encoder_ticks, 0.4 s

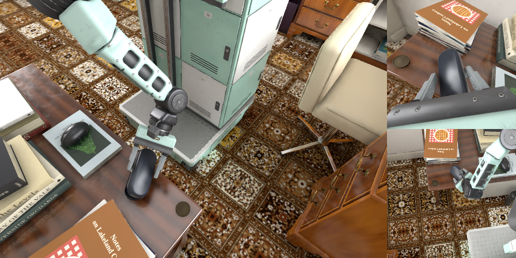R joints -35 84 34 101 42 -72 122, 581 312 65, 74 17 -65, 49 -79 36, 69. Torso joints 558. Camera 718 592 674, -46 -35 -81, -64 76 3
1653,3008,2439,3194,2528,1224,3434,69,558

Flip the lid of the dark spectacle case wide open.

1586,3022,2423,3138,2611,1167,3344,60,558
